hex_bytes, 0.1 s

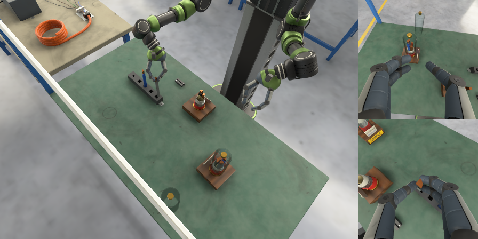R -92 856 739, -2 76 -64, -100 -1 2, 4, tips 0 -9 144, 12 11 146, -12 13 146. L 297 721 499, -53 64 -55, -72 0 69, 29, tips 0 24 146, 12 -22 146, -12 -23 146. Base. Camera 1039, 2 86 51, 100 -3 0

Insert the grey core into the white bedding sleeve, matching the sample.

8A672478E800800800FFF800800800800800800800800800800800800800800800C4D800800800800800800800800800800800800
